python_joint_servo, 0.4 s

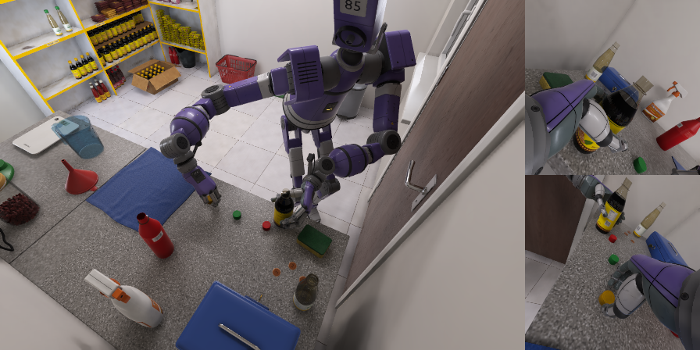R joints -23 61 61 84 105 -77 -64, 293 -586 897, 0 0 -100, 87 50 0, 38, tips 15 21 124, 24 74 125, 7 74 125, -10 40 66. L joints 77 -12 -83 77 -14 -36 144, 446 -379 944, -2 -96 -26, -100 2 0, 75, tips 15 -2 125, 21 -92 125, 4 -92 125, -12 -93 122. Torso joints 409. Camera 841 -563 1632, -62 20 -76, 30 95 0
right.servo_j([-0.407, 1.064, 1.072, 1.463, 1.826, -1.337, -1.118])
right.gripper.move(0.038)
right.move_thumb(0.015, 0.021, 0.124)
right.move_index(0.024, 0.074, 0.125)
right.move_middle(0.007, 0.074, 0.125)
right.move_ring(-0.010, 0.040, 0.066)
left.servo_j([1.336, -0.209, -1.441, 1.351, -0.251, -0.624, 2.513])
left.gripper.move(0.075)
left.move_thumb(0.015, -0.002, 0.125)
left.move_index(0.021, -0.092, 0.125)
left.move_middle(0.004, -0.092, 0.125)
left.move_ring(-0.012, -0.093, 0.122)
torso.move(0.409)

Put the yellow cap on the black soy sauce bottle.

right.servo_j([-0.398, 1.059, 1.037, 1.452, 1.827, -1.312, -1.138])
right.gripper.move(0.040)
right.move_thumb(0.015, 0.019, 0.124)
right.move_middle(0.006, 0.075, 0.125)
right.move_ring(-0.010, 0.040, 0.067)
left.servo_j([1.325, -0.268, -1.438, 1.264, -0.281, -0.598, 2.527])
left.move_thumb(0.015, -0.002, 0.124)
